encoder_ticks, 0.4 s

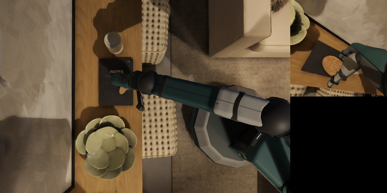R joints -27 52 70 26 0, 682 333 818, -8 -4 -100, 89 45 -9, 52, tips 8 -10 123, 21 58 125, 5 55 125. Torso joints 521. Camera 584 340 1762, 0 -3 -100, -71 -70 2
1741,2637,2845,2348,2049,52,8,-10,123,21,58,125,5,55,125,521

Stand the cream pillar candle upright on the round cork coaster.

1739,2675,2774,2364,2050,61,6,-27,116,21,58,125,5,54,125,521
